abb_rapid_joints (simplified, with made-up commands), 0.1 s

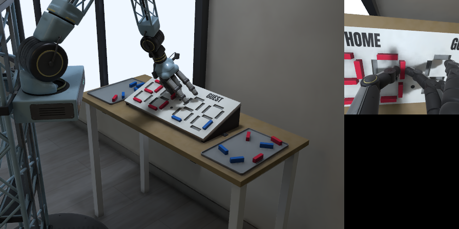R joints -30 33 8 128 67 -10 23, 558 347 101, 36 16 -92, 56 -83 8, 10, tips 0 -15 176, 30 111 167, 0 18 178, -30 111 168. Torso joints 523. Base. Camera 331 -1405 822, 11 90 -43, 99 -12 1
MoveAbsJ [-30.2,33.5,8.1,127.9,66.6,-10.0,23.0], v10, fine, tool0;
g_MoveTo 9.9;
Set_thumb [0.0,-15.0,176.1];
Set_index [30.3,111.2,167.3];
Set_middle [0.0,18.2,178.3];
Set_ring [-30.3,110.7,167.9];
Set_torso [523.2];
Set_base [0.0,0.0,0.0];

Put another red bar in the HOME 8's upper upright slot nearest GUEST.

MoveAbsJ [-30.2,33.6,8.2,127.8,66.5,-10.2,23.1], v10, fine, tool0;
g_MoveTo 6.5;
Set_index [30.3,111.4,167.2];
Set_middle [0.0,17.2,177.8];
Set_ring [-30.3,110.6,168.0];
